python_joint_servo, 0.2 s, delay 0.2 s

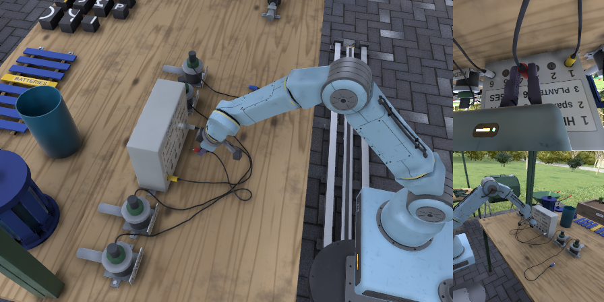R joints 11 43 7 90 -10 27 -13, 702 -66 86, 41 1 -91, -3 100 0, 14. Torso joints 524. Camera 502 574 1018, 11 -57 -81, -98 -22 2
arm.servo_j([0.196, 0.755, 0.119, 1.574, -0.166, 0.464, -0.234])
arm.gripper.move(0.014)
torso.move(0.524)

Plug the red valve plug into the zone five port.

arm.servo_j([0.318, 0.862, 0.166, 1.418, -0.183, 0.535, -0.357])
arm.gripper.move(0.000)
